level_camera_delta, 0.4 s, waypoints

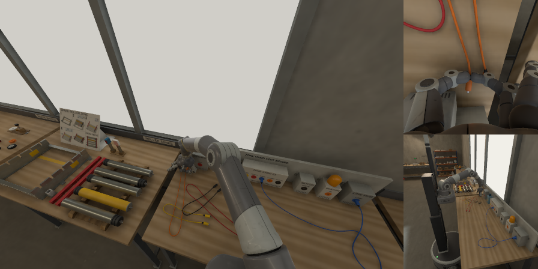R -115 891 658, -8 100 3, -96 -9 28, 0, tips 0 -14 158, 30 118 163, 0 9 158, -30 114 166. Base. Camera 899, 0 64 77, 100 0 0

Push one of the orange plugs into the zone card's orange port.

R499486494499499499500t500508495i500487509m500489494r500495503 B500500500
